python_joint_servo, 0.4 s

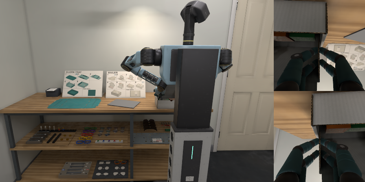R joints 78 35 -127 127 -2 -88 31, 442 -118 124, 84 -2 -54, 3 100 2, 0, tips 18 -6 130, 19 8 130, -19 7 131, -19 -6 131. L joints 79 32 -127 126 1 -87 32, 444 100 125, 84 0 -55, -1 100 -2, 0, tips 18 5 131, 19 -8 130, -19 -7 131, -19 6 130. Torso joints 792. Base. Camera -988 344 514, 97 -4 -25, -4 -100 1
right.servo_j([1.364, 0.615, -2.218, 2.217, -0.032, -1.530, 0.548])
right.gripper.move(0.000)
right.move_thumb(0.018, -0.006, 0.130)
right.move_index(0.019, 0.008, 0.130)
right.move_middle(-0.019, 0.007, 0.131)
right.move_ring(-0.019, -0.006, 0.131)
left.servo_j([1.386, 0.555, -2.216, 2.196, 0.011, -1.525, 0.555])
left.gripper.move(0.000)
left.move_thumb(0.018, 0.005, 0.131)
left.move_index(0.019, -0.008, 0.130)
left.move_middle(-0.019, -0.007, 0.131)
left.move_ring(-0.019, 0.006, 0.130)
torso.move(0.792)
base.move(0.000, 0.000, 0.000)

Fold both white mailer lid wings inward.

right.servo_j([1.261, 0.588, -2.266, 2.155, -0.246, -1.600, 0.563])
right.move_thumb(0.018, 0.008, 0.122)
right.move_index(0.019, -0.012, 0.119)
right.move_middle(-0.019, -0.014, 0.118)
right.move_ring(-0.019, 0.015, 0.118)
left.servo_j([1.280, 0.530, -2.263, 2.136, -0.201, -1.601, 0.571])
left.move_thumb(0.018, -0.010, 0.123)
left.move_index(0.019, 0.014, 0.118)
left.move_middle(-0.019, 0.013, 0.120)
left.move_ring(-0.019, -0.012, 0.120)
